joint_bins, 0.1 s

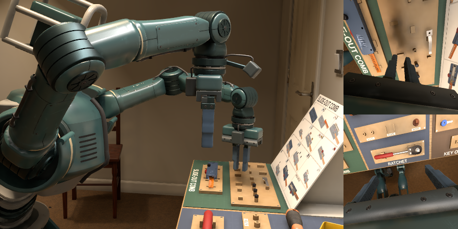R joints 144 39 -117 95 -50 98 -132, 414 -202 251, 0 0 -100, 0 -100 0, 110. L joints 111 35 -111 84 108 -85 -72, 523 194 66, -1 1 -100, 89 -45 -1, 18. Torso joints 255. Base. Camera 403 -1007 432, -7 98 -18, 100 8 2

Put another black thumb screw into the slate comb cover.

128 128 128 128 128 128 128 255 125 116 126 114 131 130 165 42 129 128 128 128
